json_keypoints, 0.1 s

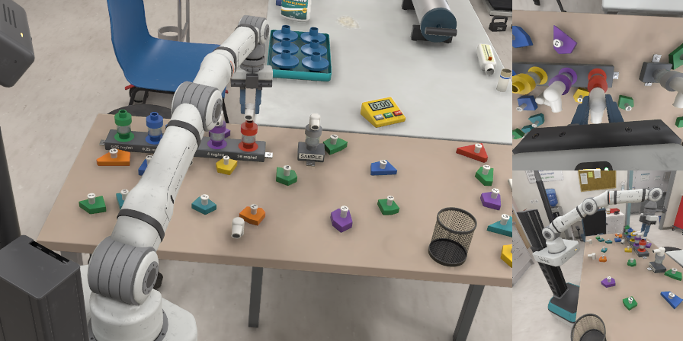R 752 152 153, -10 -7 -99, 59 -81 0, 28. Base. Camera -646 -695 1109, 70 41 -58, 54 -84 5
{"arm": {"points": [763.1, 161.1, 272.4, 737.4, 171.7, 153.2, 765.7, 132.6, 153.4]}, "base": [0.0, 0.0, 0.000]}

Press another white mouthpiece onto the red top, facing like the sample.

{"arm": {"points": [763.6, 161.2, 271.2, 742.1, 166.0, 152.0, 763.1, 137.9, 152.2]}, "base": [-0.2, 0.0, 0.000]}
